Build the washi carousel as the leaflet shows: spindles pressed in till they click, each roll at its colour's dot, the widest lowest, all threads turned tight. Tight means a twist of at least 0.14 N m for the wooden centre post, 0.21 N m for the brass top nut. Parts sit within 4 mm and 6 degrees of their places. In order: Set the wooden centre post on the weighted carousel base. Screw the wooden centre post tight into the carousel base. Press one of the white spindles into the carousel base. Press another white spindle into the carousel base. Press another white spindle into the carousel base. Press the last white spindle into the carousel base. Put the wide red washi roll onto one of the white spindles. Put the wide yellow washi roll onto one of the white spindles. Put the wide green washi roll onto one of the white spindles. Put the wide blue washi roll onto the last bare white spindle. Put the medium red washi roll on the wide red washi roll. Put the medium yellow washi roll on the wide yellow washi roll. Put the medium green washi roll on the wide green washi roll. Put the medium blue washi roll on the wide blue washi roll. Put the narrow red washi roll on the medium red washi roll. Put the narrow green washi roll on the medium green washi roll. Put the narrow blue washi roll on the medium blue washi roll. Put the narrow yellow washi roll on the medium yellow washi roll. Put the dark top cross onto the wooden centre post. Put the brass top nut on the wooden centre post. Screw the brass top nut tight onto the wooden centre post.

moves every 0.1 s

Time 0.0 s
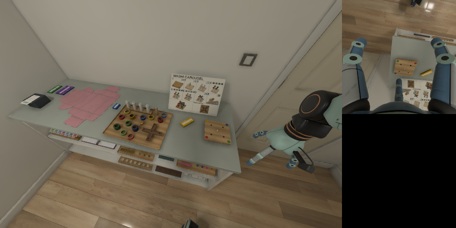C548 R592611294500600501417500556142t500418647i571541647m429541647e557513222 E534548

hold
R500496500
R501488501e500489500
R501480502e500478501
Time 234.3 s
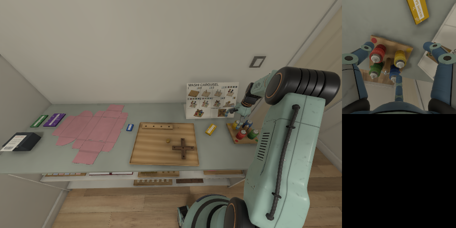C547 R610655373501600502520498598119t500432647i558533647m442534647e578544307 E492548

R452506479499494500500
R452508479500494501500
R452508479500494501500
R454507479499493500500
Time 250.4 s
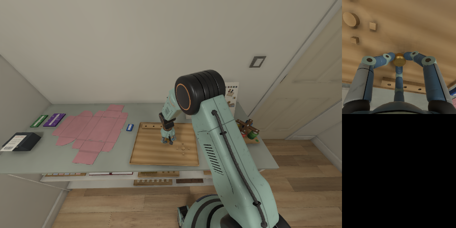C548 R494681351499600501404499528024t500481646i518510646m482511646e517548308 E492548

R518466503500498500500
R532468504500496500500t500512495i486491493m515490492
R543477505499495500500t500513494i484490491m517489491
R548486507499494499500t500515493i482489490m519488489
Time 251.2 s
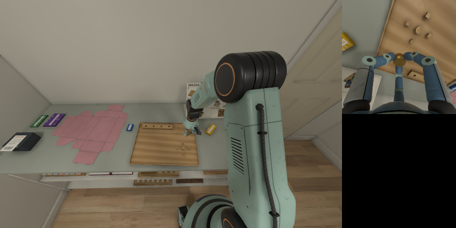C548 R529666355499600501401499510024t500481646i517510646m482510646e539534303 E492548

R551493507500490499500
R551493507500489499500
R551493507500489499500
R551492507500489499500
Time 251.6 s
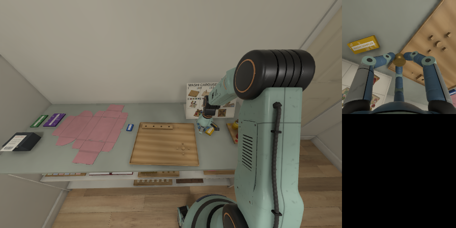C548 R555662359499600501400499492024t500481646i517510646m482510646e550533303 E492548

R552492507500489499500
R551493506500489499500
R550493506500489499500
R551493507500489499500
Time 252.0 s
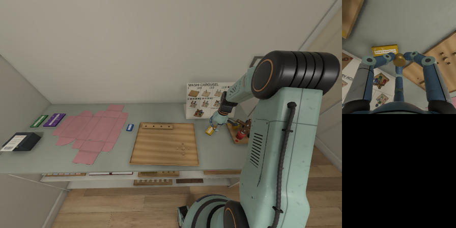C548 R578659362500600501403500475024t500481646i517510646m482510646e561534303 E492548

R550493507500489500500
R551493507500489500500
R552492507500490499500
R552493507500490499500
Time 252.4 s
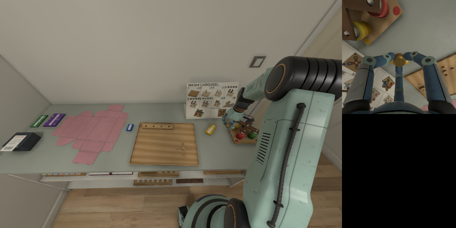C548 R600656365500600501409500460024t500481646i517511646m482510646e572537303 E492548

R552493507501491499500
R551493507501491500500
R550493507500492500500
R549496506500493499500
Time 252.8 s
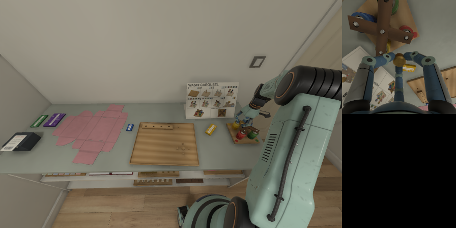C548 R623653368499600501415500448023t500481646i517510646m482510646e583543304 E492548

R545499506500495499500
R534503505500496499500
R522508503i483489490m519489489
R512508501
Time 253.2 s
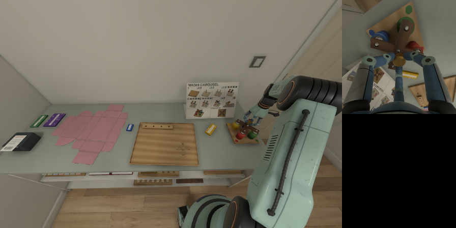C548 R636655369500600500417500444023t500481646i517510646m482510646e591551306 E492548

hold
hold
hold
hold
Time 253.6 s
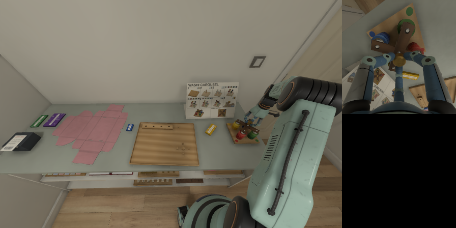C548 R637656369500600501417501444023t500481646i517510646m482510646e592552307 E492548

R500500501500499500500
R500502501
R500504500
R500505500
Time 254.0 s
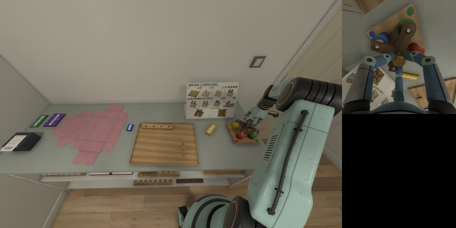C548 R637657369500600501418500443023t500481646i517510646m482510646e592553307 E492548

R500505500
R500504501
R500504500
R500505500
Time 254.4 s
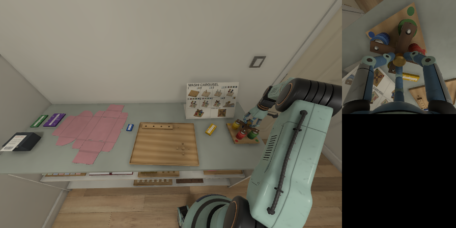C547 R637658370500600501418501443023t500481646i517510646m483510646e593553308 E492548

R500499500
hold
hold
hold
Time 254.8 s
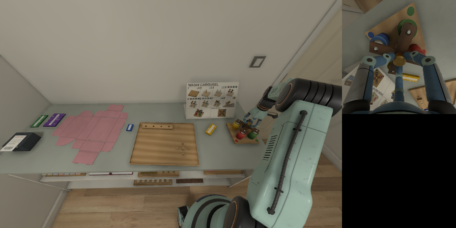C548 R637658369500600501418501443023t500481646i517510646m483510646e593554307 E492548

hold
hold
R500501500
R500502500
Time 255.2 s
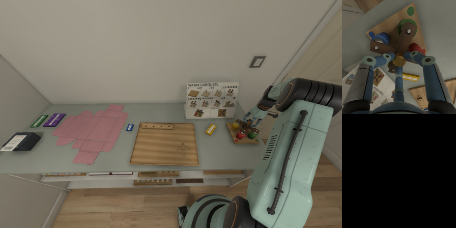C548 R637658370500600501418501443023t500481646i517510646m483510646e593553307 E492548

R500503500
hold
hold
R499501500
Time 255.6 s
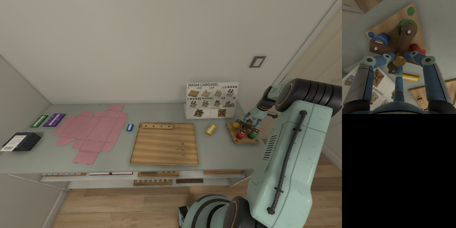C548 R637659369500600501418501443023t500481646i517510646m483510646e593554307 E492548

R499503500
R500503501
R500503501
hold
R499503501500500501500
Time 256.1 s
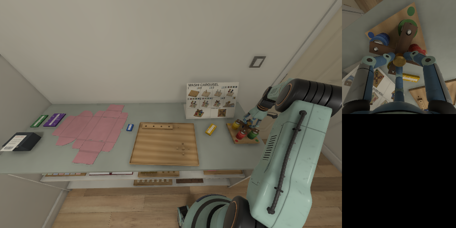C547 R637659370500600501418501443023t500481646i517510646m483510646e593554308 E492548

R500502501
R500501500m517489490
hold
R500502500
R500503500
hold
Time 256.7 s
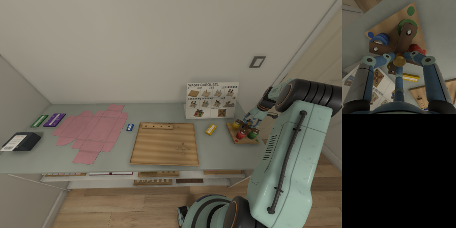C547 R637659369500600501418500443023t500481646i517510646m483510646e593554308 E492548

hold
R499502500
R498502500
R499501500
R499500502
hold
Ri481490490m517488491
R500499501
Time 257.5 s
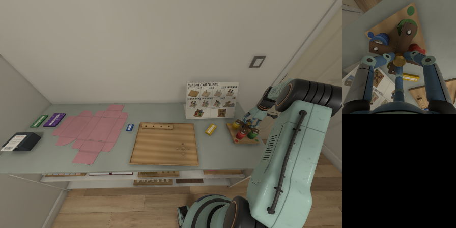C547 R637659370500600501418500443023t500481646i517510646m483510646e593554308 E492548

R500500501
R500501501
R500502501
R500503501
R500503500
R501503501
R501501501
R501501500
R502501500
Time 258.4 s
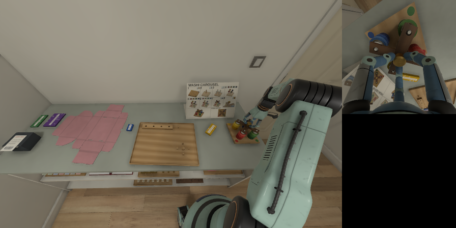C547 R637659369499600501418500443023t500482646i517510646m482511646e593554308 E492548

R501500499
hold
hold
R500499499
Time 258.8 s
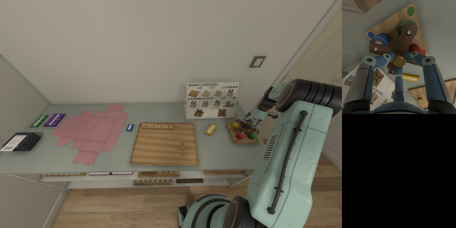C548 R637659369499600501418500443023t500482646i517511646m482510647e593554307 E492548

R499500498
R499501498m519488489
R500502499
R500503499
hold
R499504499
hold
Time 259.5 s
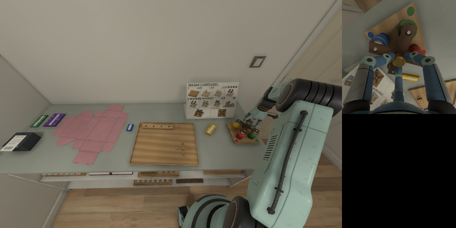C548 R637659369500600501418500443023t500481646i516510646m482509646e593554307 E492548

R499503499
Ri484490490m519490489
R498502499
R497501499
hold
R497500500
R498500500
R499501500
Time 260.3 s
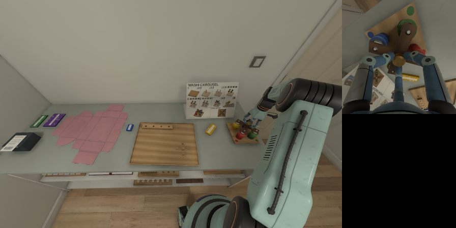C548 R637659369500600501418500443023t500481646i517510645m482509646e593553307 E492548

R499502500
hold
R499503500
hold
R498502502
R498501501
R499502500
